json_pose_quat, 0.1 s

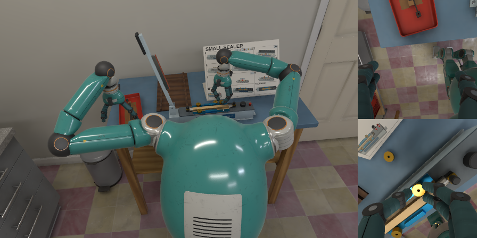R 428 -42 96, -2 1 -100, -51 -86 0, 16, tips 0 -17 145, 12 16 146, -12 16 147. L 184 404 173, 0 0 -100, 0 -100 0, 126, tips 0 75 145, 12 -74 147, -12 -74 147. Base. Camera -548 11 826, 74 13 -66, 11 -99 -8
{"right": {"position": [0.428, -0.042, 0.096], "rotation": [0.003, -0.964, 0.267, 0.010], "gripper": 0.016, "thumb": [0.000, -0.017, 0.145], "index": [0.012, 0.016, 0.146], "middle": [-0.012, 0.016, 0.147]}, "left": {"position": [0.184, 0.404, 0.173], "rotation": [0.000, 1.000, 0.000, 0.000], "gripper": 0.126, "thumb": [0.000, 0.075, 0.145], "index": [0.012, -0.074, 0.147], "middle": [-0.012, -0.074, 0.147]}, "base": [0.000, 0.000, 0.000]}

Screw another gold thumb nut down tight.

{"right": {"position": [0.428, -0.042, 0.091], "rotation": [0.002, -0.965, 0.261, 0.010], "gripper": 0.000, "thumb": [0.000, -0.013, 0.144], "index": [0.012, 0.013, 0.146], "middle": [-0.012, 0.013, 0.146]}}
